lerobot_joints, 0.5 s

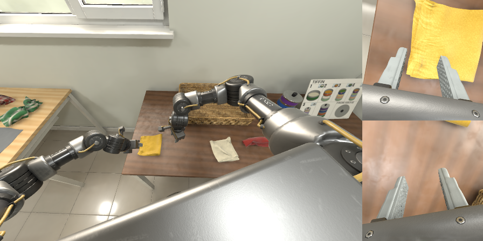R joints 71 20 -99 98 -67 -25 64, 477 -103 119, 12 12 -99, 98 15 14, 44. L joints 52 31 -82 94 -47 -37 111, 522 127 76, 33 -28 -90, -34 -93 16, 44. Torso joints 900. Base. Camera 120 -24 787, 56 -19 -81, -32 -95 0
{"right_j1.pos": 70.6, "right_j2.pos": 20.4, "right_j3.pos": -99.5, "right_j4.pos": 97.9, "right_j5.pos": -67.0, "right_j6.pos": -25.2, "right_j7.pos": 64.1, "right_grip.pos": 40, "left_j1.pos": 51.5, "left_j2.pos": 31.0, "left_j3.pos": -82.0, "left_j4.pos": 93.9, "left_j5.pos": -47.5, "left_j6.pos": -36.6, "left_j7.pos": 110.9, "left_grip.pos": 40, "t1.pos": 900.4, "forward.pos": 0.0, "left.pos": 0.0, "turn_left.pos": 0.0}

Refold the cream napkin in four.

{"right_j1.pos": 70.7, "right_j2.pos": 27.2, "right_j3.pos": -100.4, "right_j4.pos": 106.2, "right_j5.pos": -71.2, "right_j6.pos": -24.6, "right_j7.pos": 87.5, "right_grip.pos": 40, "left_j1.pos": 54.8, "left_j2.pos": 24.4, "left_j3.pos": -82.0, "left_j4.pos": 89.9, "left_j5.pos": -59.2, "left_j6.pos": -37.4, "left_j7.pos": 119.2, "left_grip.pos": 40, "t1.pos": 899.6, "forward.pos": 0.0, "left.pos": 0.0, "turn_left.pos": 0.0}
